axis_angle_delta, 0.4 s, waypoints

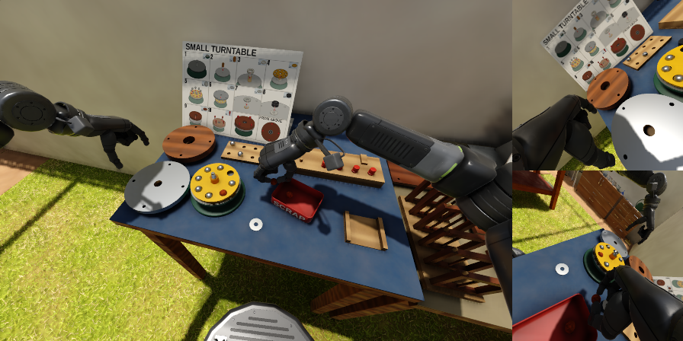R 465 0 61, 0 2 -100, -11 99 2, 6, tips 18 32 107, 18 60 108, 7 45 63, -10 42 56, -22 42 51. L 502 396 103, 0 0 -100, -95 30 0, 56, tips 15 2 125, 15 -95 125, 7 -43 75, -10 -41 66, -21 -39 60. Base. Head 6 40. Camera 156 10 465, 65 7 -76, 10 -100 -1

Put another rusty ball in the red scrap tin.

right position: -1.1 -5.7 -1.7; rotation: -1.00 -0.04 0.00 1.0; gripper: 0.0; thumb: 0.1 0.4 -0.3; index: 0.1 -0.5 -0.2; middle: 0.0 -0.1 0.0; ring: 0.0 0.0 0.0; little: 0.0 0.0 0.0
left position: 0.0 0.0 0.0; gripper: 5.6; thumb: 0.0 0.0 0.0; index: 0.0 0.0 0.1; middle: 0.0 0.0 0.0; ring: 0.0 0.0 0.0; little: 0.0 0.0 0.0
base: 0.0 0.0 0.0
